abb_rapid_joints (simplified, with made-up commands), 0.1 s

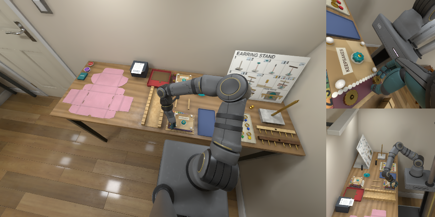R joints 12 57 57 107 -33 81 -142, 295 168 42, 0 0 -100, -90 -44 0, 27, tips 13 19 105, 17 59 106, 4 59 105. Torso joints 553. Base. Head 9 60. Camera 6 170 709, 50 8 -86, 16 -99 0
MoveAbsJ [11.6,56.5,56.6,106.9,-33.1,80.6,-142.5], v10, fine, tool0;
g_MoveTo 27.3;
Set_thumb [12.6,19.3,104.7];
Set_index [17.3,59.2,105.6];
Set_middle [3.8,59.2,105.1];
Set_torso [553.0];
Set_base [0.0,0.0,0.0];
Set_head [9.4,59.7];

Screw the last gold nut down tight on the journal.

MoveAbsJ [11.3,56.6,56.5,106.9,-33.2,80.7,-142.3], v20, fine, tool0;
g_MoveTo 25.8;
Set_thumb [12.7,21.3,104.7];
Set_index [17.3,57.1,105.6];
Set_middle [3.8,57.7,105.1];
Set_base [0.0,0.1,0.0];
